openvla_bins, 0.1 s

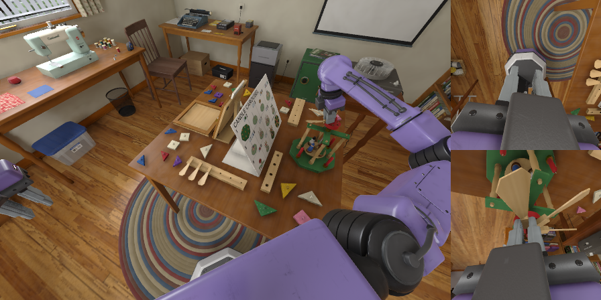R 409 -124 638, 40 55 73, -4 -79 62, 12. L -443 131 379, 0 62 78, 61 -63 49, 27. Base. Camera 1429, 0 -62 -79

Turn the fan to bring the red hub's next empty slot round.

128 128 128 128 128 128 70 128 128 128 128 128 128 73 128 128 128
